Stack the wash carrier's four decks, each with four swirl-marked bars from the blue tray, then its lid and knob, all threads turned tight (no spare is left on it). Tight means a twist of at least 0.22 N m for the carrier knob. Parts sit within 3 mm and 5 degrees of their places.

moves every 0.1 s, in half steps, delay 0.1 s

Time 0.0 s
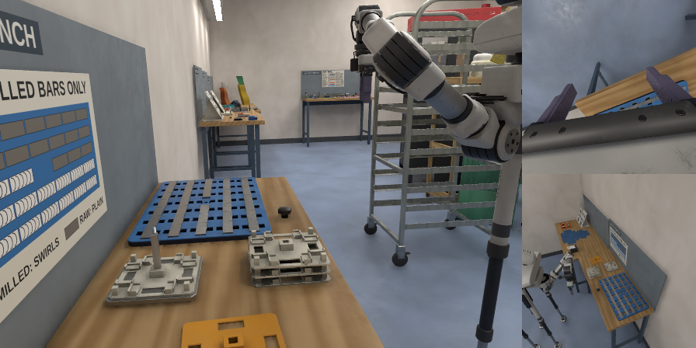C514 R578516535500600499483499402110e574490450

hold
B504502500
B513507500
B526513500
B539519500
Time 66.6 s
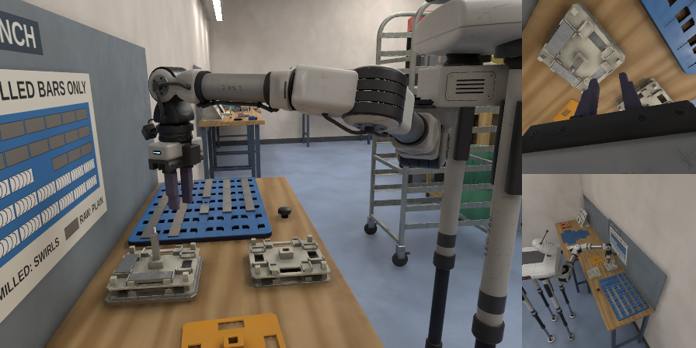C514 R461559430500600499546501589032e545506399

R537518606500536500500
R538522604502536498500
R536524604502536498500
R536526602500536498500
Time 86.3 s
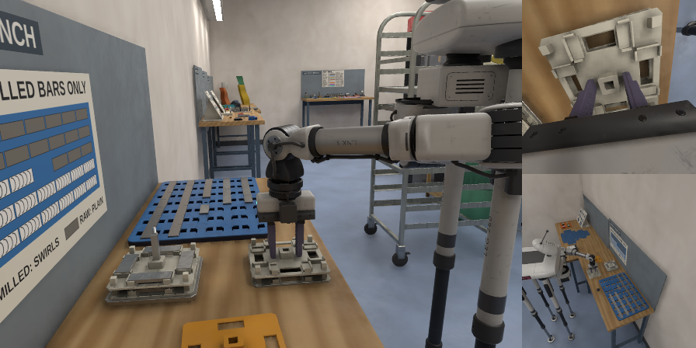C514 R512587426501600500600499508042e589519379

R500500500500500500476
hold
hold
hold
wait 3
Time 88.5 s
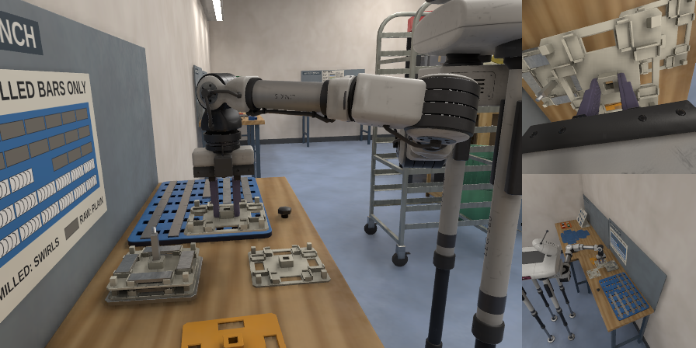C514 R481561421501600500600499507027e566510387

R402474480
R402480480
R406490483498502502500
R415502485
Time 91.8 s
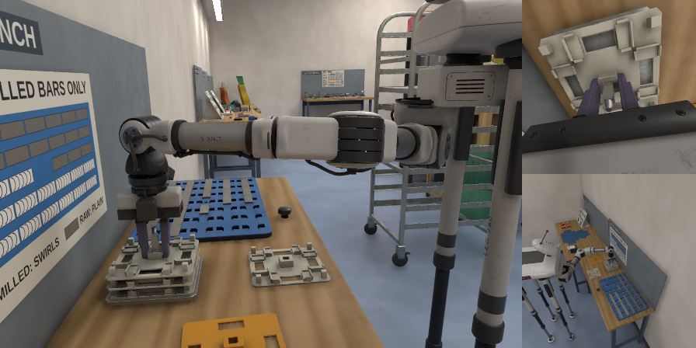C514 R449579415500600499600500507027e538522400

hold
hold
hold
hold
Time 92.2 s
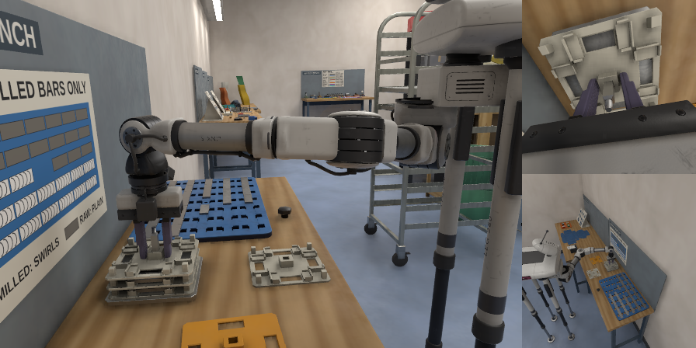C514 R449579415500600499600500507034e538522400

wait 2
R500490500
R500476500500500500497
R500460500
R500448500
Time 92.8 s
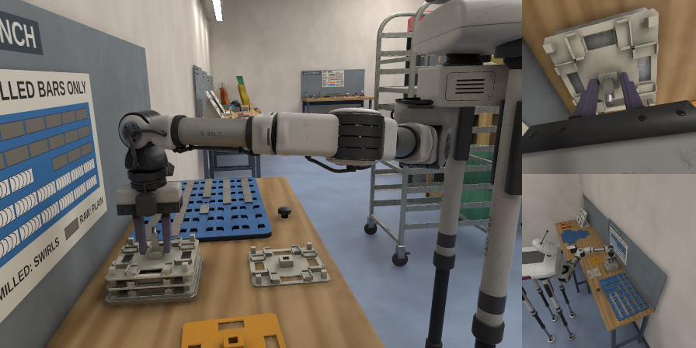C514 R449576415500600499600500507034e538521400

R500434500
R501428504
R504446525
R505472552
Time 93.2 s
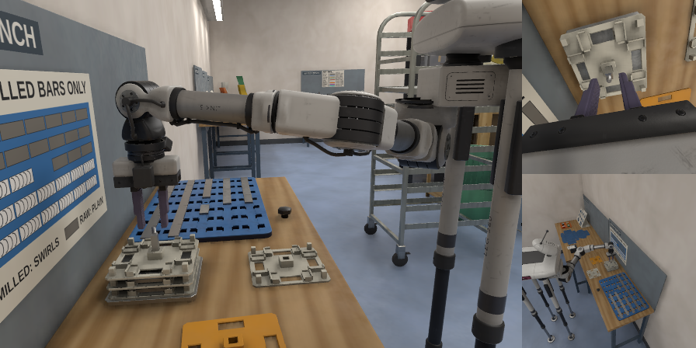C514 R449563415500600499600500507031e538515402

R506494578
R509506597
R509514605
R509518605
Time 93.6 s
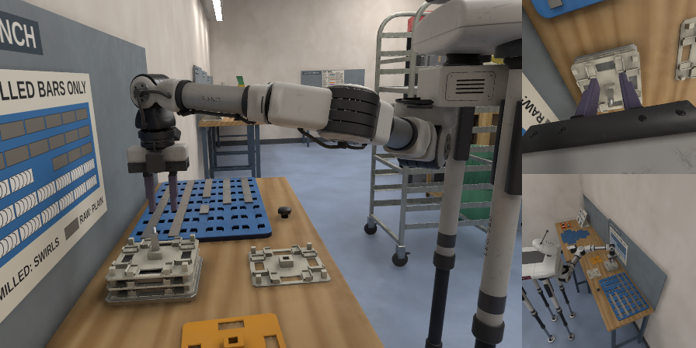C514 R450562433500600499600500507031e536512404

R510520603
R510522603
R510524603
R510524603
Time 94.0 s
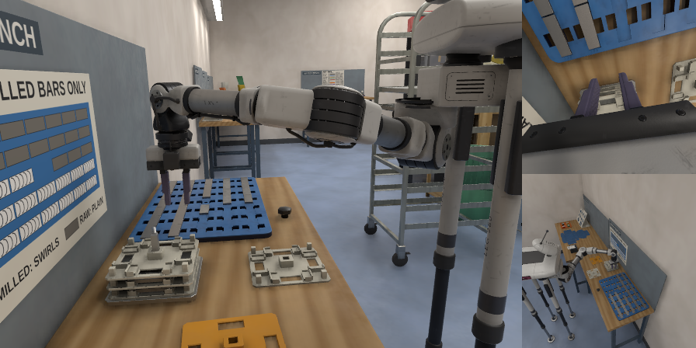C514 R453566454500600499600500507031e531513409

R510526603502498500500
R508526603
R508528603
R510530603
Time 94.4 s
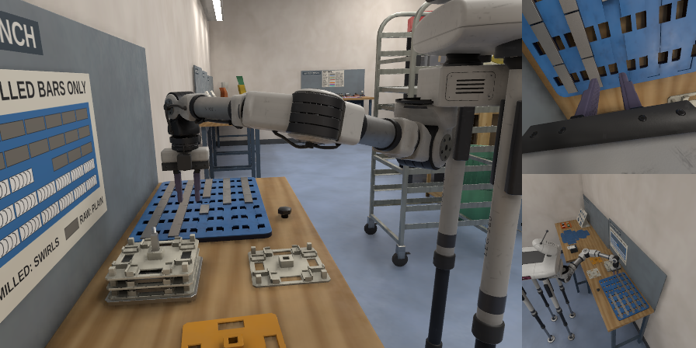C514 R455571476500600499600500508031e525514417

R510532601500498498500
R508532599
R507534593500500500500
R508534581
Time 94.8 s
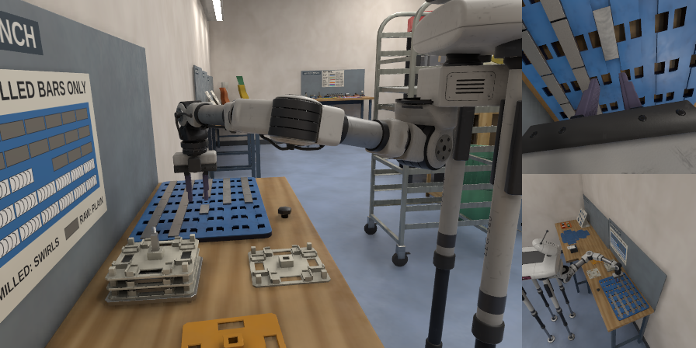C514 R457578497501600499600499509031e517517428

R505530560
R503526539
R501516518
hold
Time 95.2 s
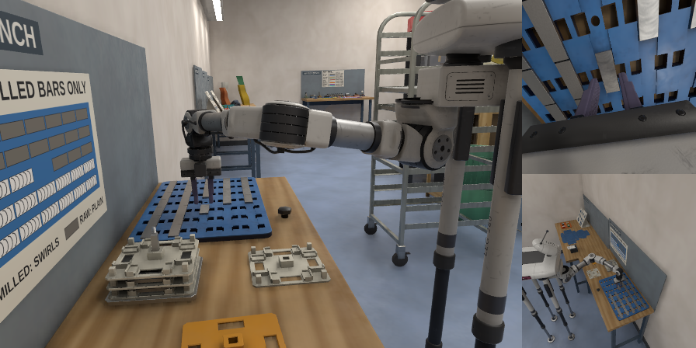C514 R458584509500600499600500509031e512520437

hold
hold
R500512500
R498524500
R498530500
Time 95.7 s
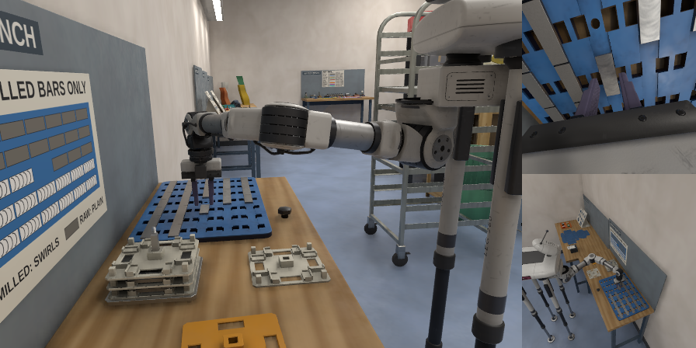C514 R458586509500600499600500509031e512520437

R500526500500498500500
R500516500
hold
R500500500
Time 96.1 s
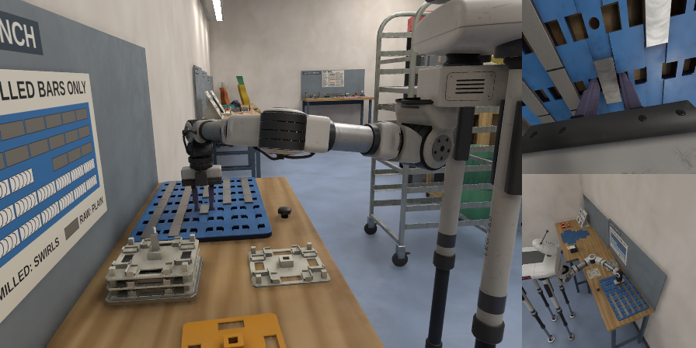C514 R458591509500600499600500509031e512523437

hold
hold
hold
R500500500500500500485
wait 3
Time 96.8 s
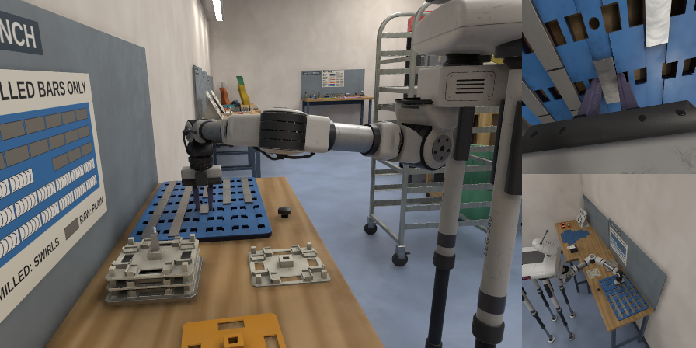C514 R458591509500600499600500509024e512523437

hold
hold
hold
R500500500500500500490
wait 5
R500486500
R499472496
R494462479
R490460455
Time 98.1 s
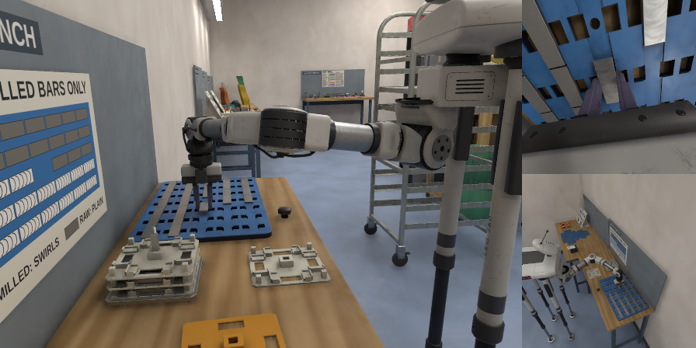C514 R457588509500600499600500509024e512522437

R485462428500502500500
R480466409
R476472398
R476476396
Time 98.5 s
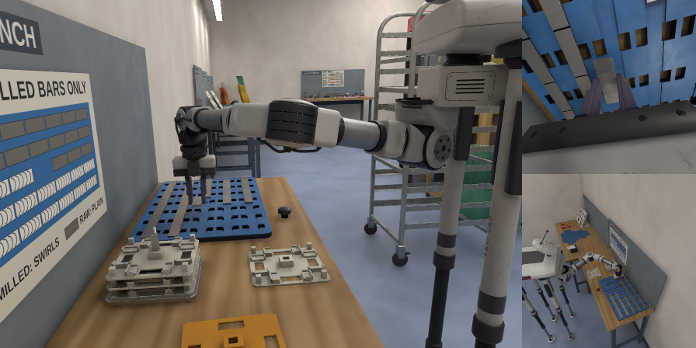C514 R454580495500600499600500509024e516518429

R476480396
R476482396
R474484396
R474484396
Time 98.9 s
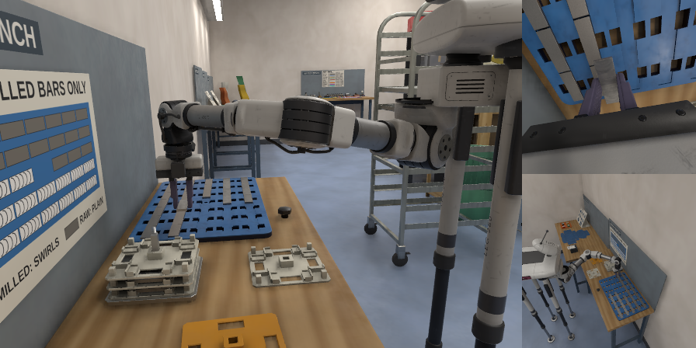C514 R449575473500600499600500509024e522517420

R476486396500502500500
R476488396
R475490394
R475492394
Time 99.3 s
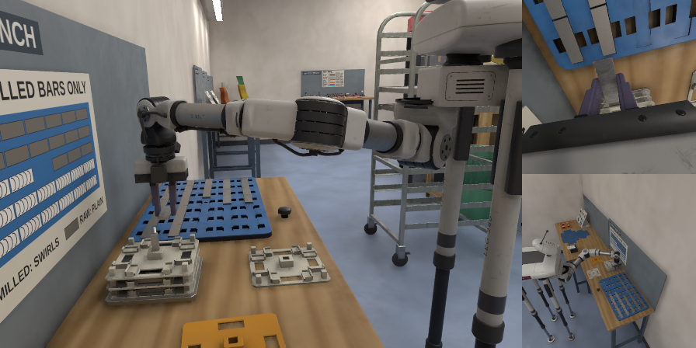C514 R444572451500600500600500508024e526517414

R477494394
R476496396
R477500402
R479504415
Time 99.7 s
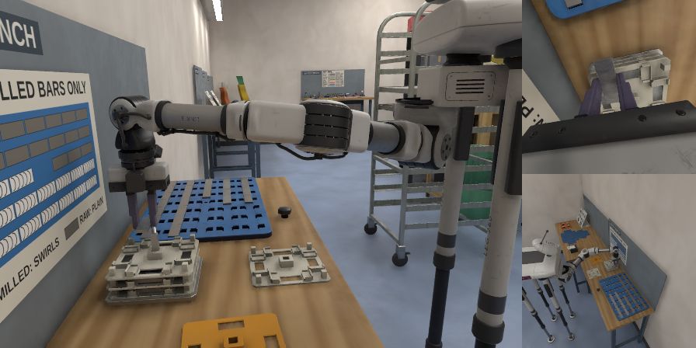C514 R439571429501600500600499508024e527518412

R483510436498502500500
R490514455
R496510477
hold
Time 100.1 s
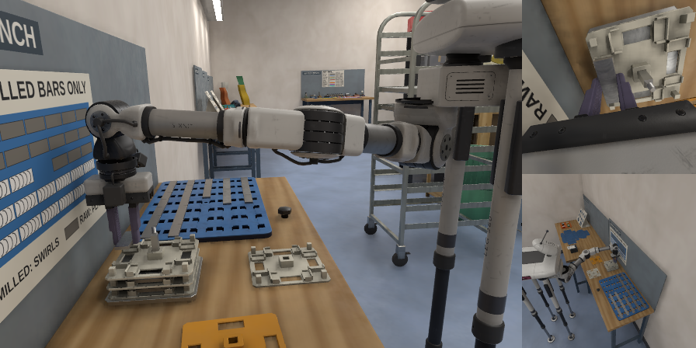C514 R435572415501600499600499507024e525521414

hold
hold
R498512500
R498522500
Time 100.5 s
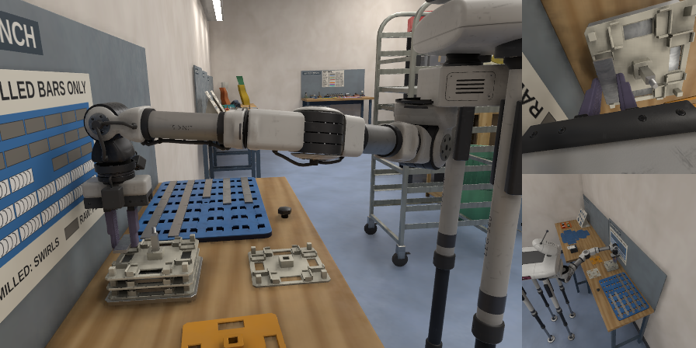C514 R435573414501600499600499507024e525521414

R498526500
R500522500
R500516500
R500510500
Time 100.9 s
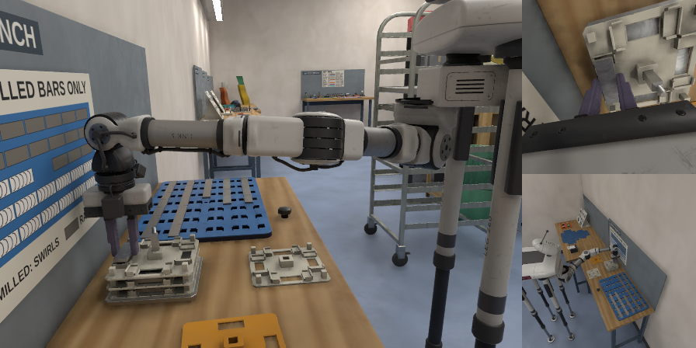C514 R435578414501600499600499507024e525523413

hold
R500502500
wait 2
R500500500500500500510
R500500500500500500508
hold
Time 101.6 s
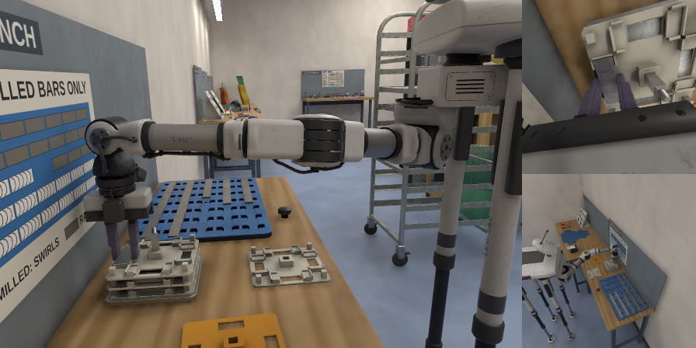C514 R435579414501600499600499507024e525524413

hold
hold
hold
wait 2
R500484500
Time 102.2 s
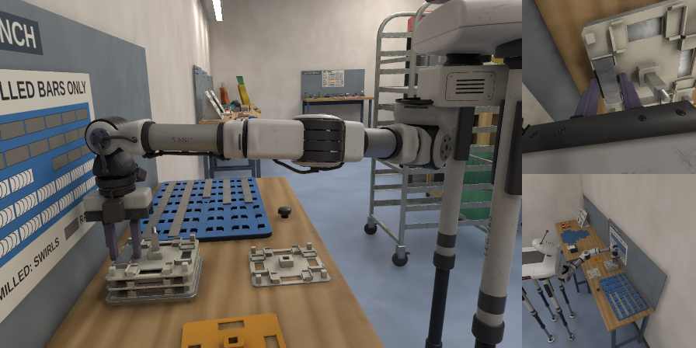C514 R435579414501600499600499507032e525524413

R500468500
R502446502
R504434509
R516432537
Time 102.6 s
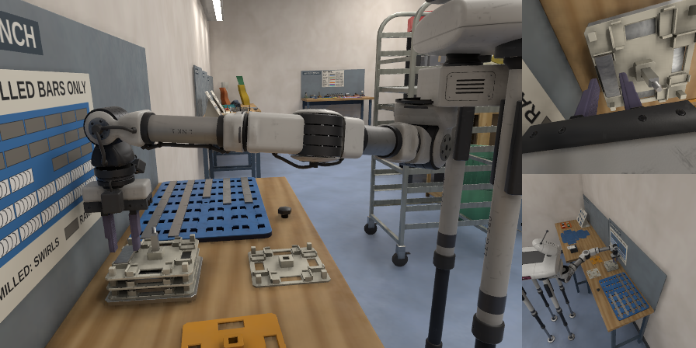C514 R435573414501600499600499507032e525521414

R530440569
R543458589
R547478598500498500500
R548494604
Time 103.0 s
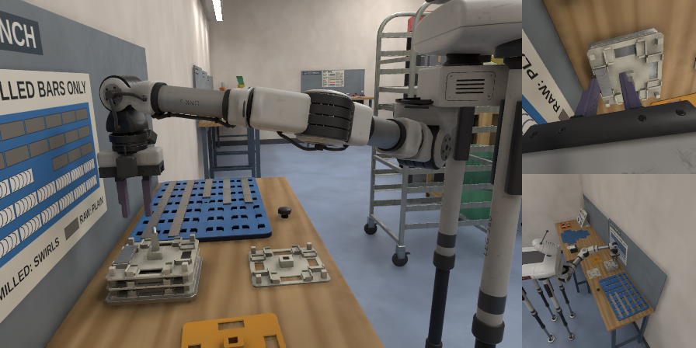C514 R440561426500600498600500507032e528514412

R548502606
R548506604
R548510604
R546514604
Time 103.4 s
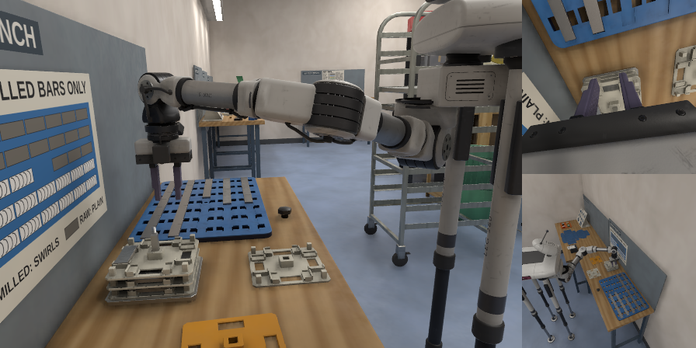C514 R450561448500600498600500508032e532510410

R546518604
R546520604
R546520604
R546522602500498500500
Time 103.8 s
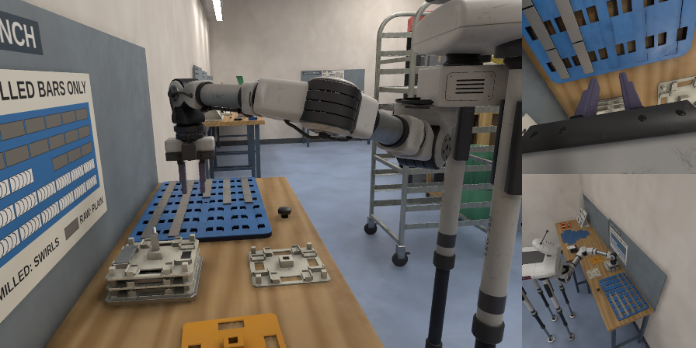C514 R460564469500600499600500508032e530509412

R547524600
R546526602
R546528602
R544530602
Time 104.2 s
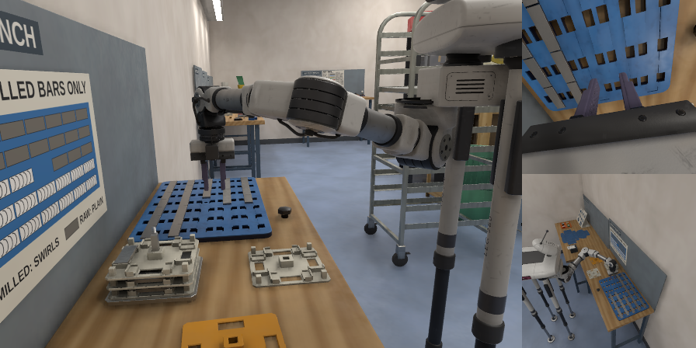C514 R470569491500600498600500509032e525509419

R545530600
R545532600
R545534598
R542536591
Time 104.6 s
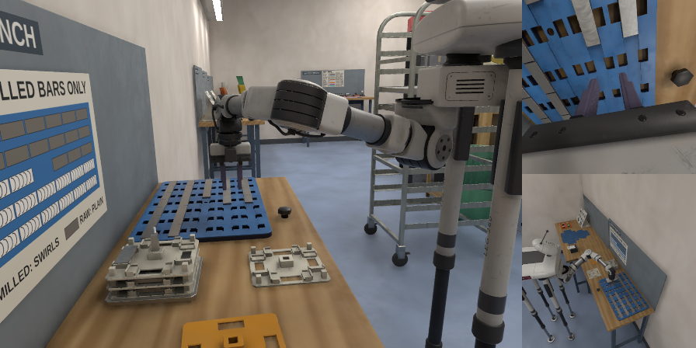C514 R480575512500600498600500509032e518510431

R536534580
R526530560
R517526540
R509516520
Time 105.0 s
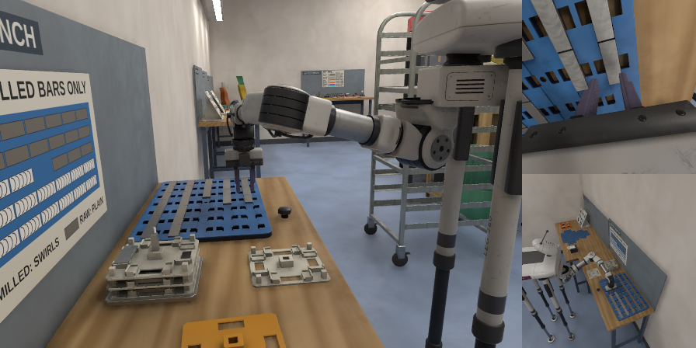C514 R487583528500600498600500509032e512513443

R503506507
hold
hold
R500512500502498500500
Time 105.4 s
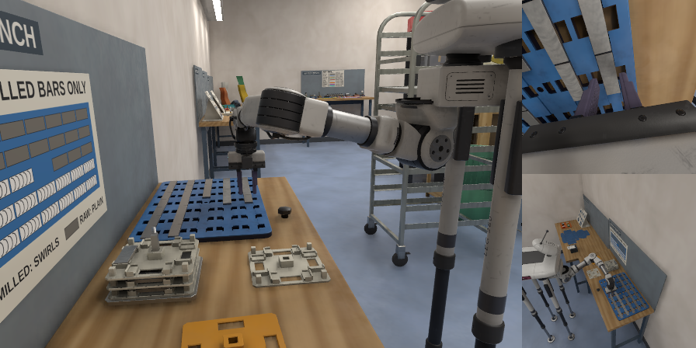C514 R489585531500600498600500509032e511514445

R500524502
R500528502
R500524500
R500516498
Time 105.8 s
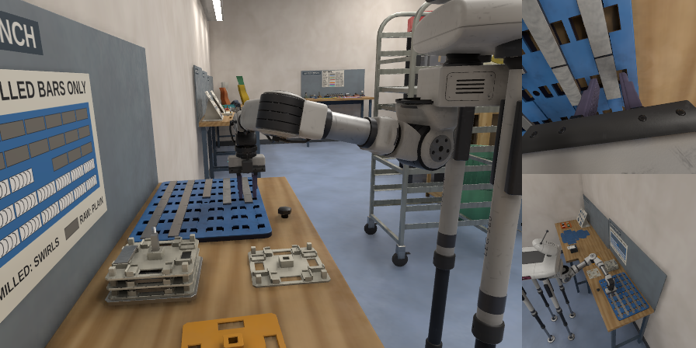C514 R489589531500600499600500510032e511515445

hold
hold
hold
R500500502500500500484
hold
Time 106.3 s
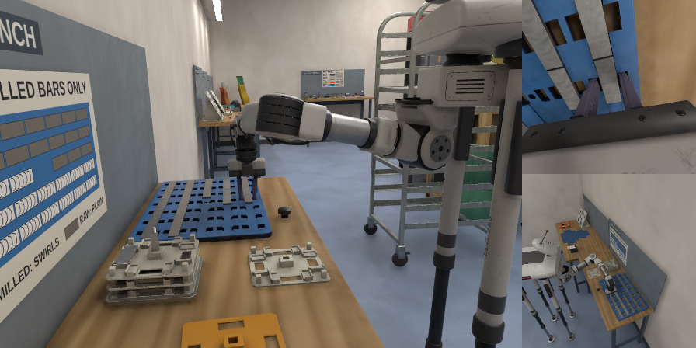C514 R489591531500600499600500510032e511516445

R500500500
hold
hold
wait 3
R500486500
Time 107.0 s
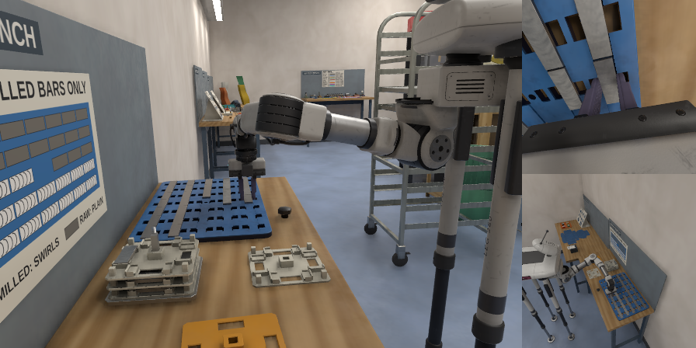C514 R489591531500600499600500510024e511516445

R499472496
R494460479500492500500
R488458457500482500500
R480456429500474500500
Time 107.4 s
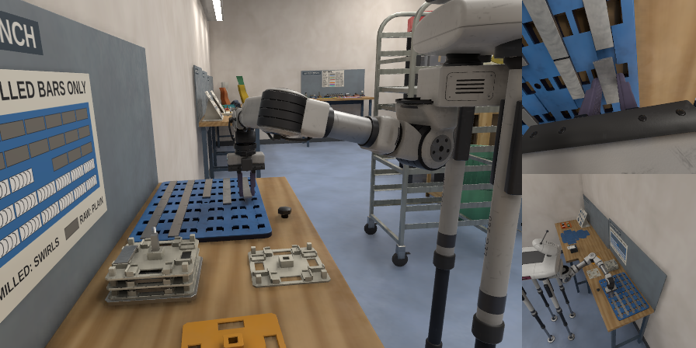C514 R488585528500600499599500513024e512514443

R475456412500470500500
R471458401500468498500
R470462399498468498500
R470466397498466500500e541496432
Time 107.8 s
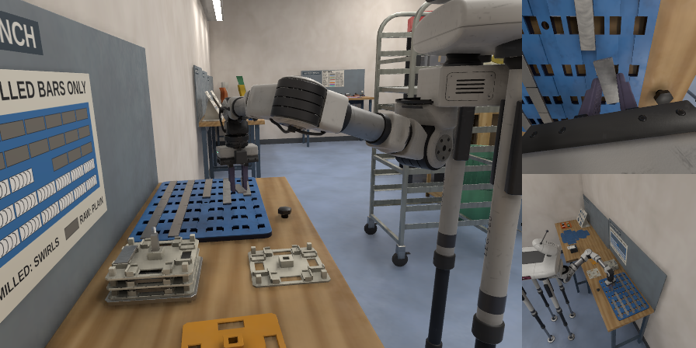C514 R482576510500600500594500535024e519509430

R470468397500466502500e539512434
R470470395500468500500e540510438
R470470397498468500500
R470472397498466500500
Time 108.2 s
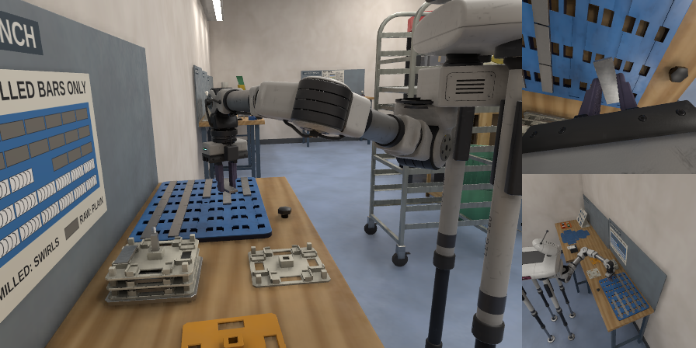C514 R476569488500600500583500556024e527509416

R470474397498466500500
R468476395500468500500
R468476395500468500500
R470478395500468500500
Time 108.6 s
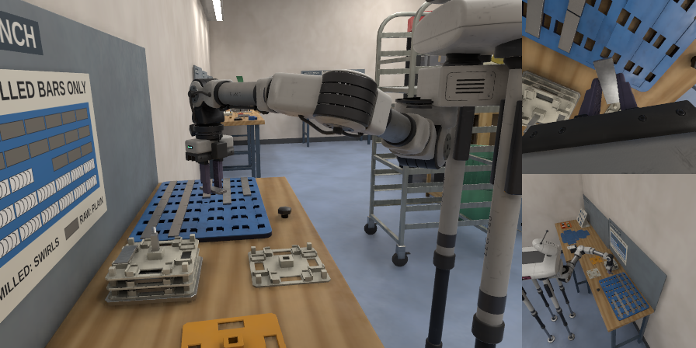C514 R469563466500600499567500574024e536507407

R470480397498466500500
R468484395498466500500
R468486395500468500500
R468488395500468502500
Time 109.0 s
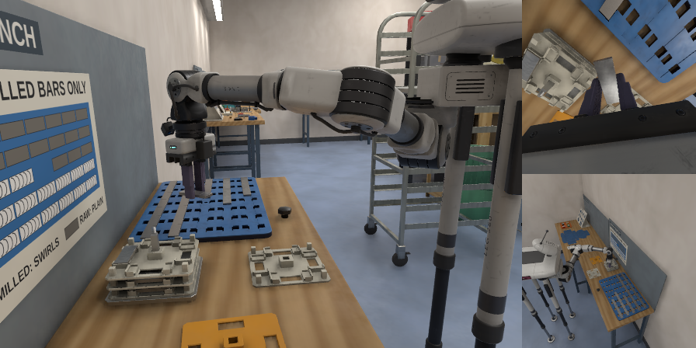C514 R463559444501600499547500588024e541506402

R468490395498468502500
R469496393498466500500
R469502393500466500500
R468512395500468500500
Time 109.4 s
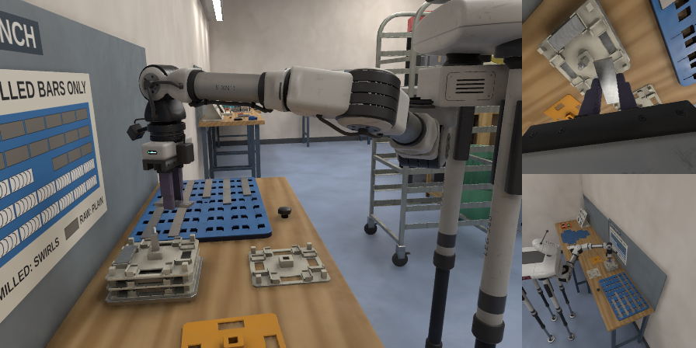C514 R456558422501600499524501597024e543507401

R471522401500468500500
R476542420498470502500
R482560444498472502500
R491560472498478500500
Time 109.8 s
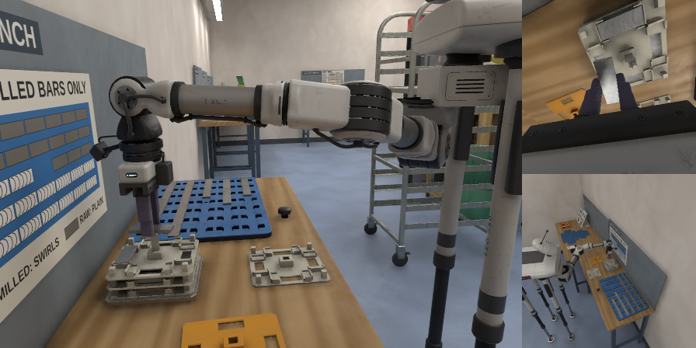C514 R451564403501600499502501600024e541511401

R498548491500486500500
R498526502500492502500
hold
R500500500500500500500
